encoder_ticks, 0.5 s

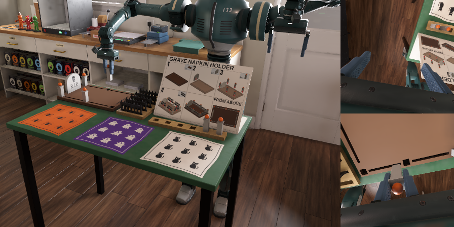R joints 74 101 -94 108 87 -71 7, 291 -520 136, -1 0 -100, 1 -100 0, 25. L joints -15 116 27 110 117 -90 29, 374 371 373, 0 0 -100, 0 -100 0, 110. Torso joints 458. Base. Camera 1599 457 634, -82 -38 -42, -43 90 2
2890,3202,983,3281,3038,1240,2122,25,1882,3372,2350,3298,3383,1019,2383,110,458,0,0,2048

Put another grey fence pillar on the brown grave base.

2840,3185,909,3210,3036,1364,2071,0,1883,3372,2350,3298,3383,1020,2384,110,459,0,0,2048
